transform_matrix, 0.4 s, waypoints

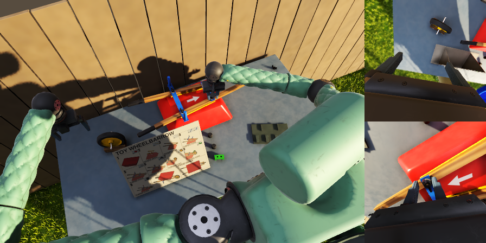R 722 -72 159, 0 1 -100, 22 98 0, 34. L 628 601 403, 0 0 -100, 0 -100 0, 110. Base. Camera -5 283 1303, 49 -11 -87, -35 -93 -8
right matrix: -0.976 0.218 -0.004 0.722 0.218 0.976 0.005 -0.072 0.005 0.004 -1.000 0.159; gripper: 0.034
left matrix: 1.000 0.000 -0.002 0.628 0.000 -1.000 0.000 0.601 -0.002 0.000 -1.000 0.403; gripper: 0.110
base: 0.000 0.000 0.000

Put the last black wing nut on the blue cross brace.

right matrix: -0.977 0.212 -0.003 0.740 0.212 0.977 0.000 -0.110 0.003 -0.001 -1.000 0.209
left matrix: 1.000 0.000 -0.001 0.628 0.000 -1.000 0.001 0.601 -0.001 -0.001 -1.000 0.403
base: -0.001 0.000 0.000
